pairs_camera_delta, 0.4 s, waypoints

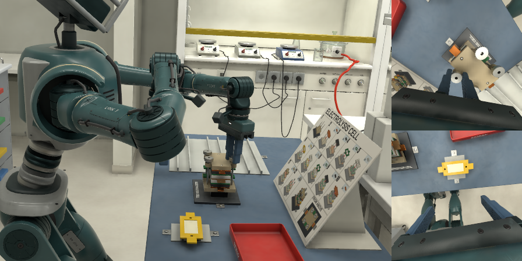R -83 51 1213, -6 96 28, 16 29 -94, 110. L 108 79 1464, -8 95 29, -54 -28 79, 24. Base. Camera 619, 5 -96 -29

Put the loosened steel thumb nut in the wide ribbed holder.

R: position x=+1 y=+1 z=+0 rotation rx=+0.3 ry=+0.1 rz=-0.3 | L: position x=+5 y=-3 z=-1 rotation rx=+3.6 ry=-51.1 rz=-16.5 grip=-24 | base forward=+0 left=+0 turn_left=+0.0
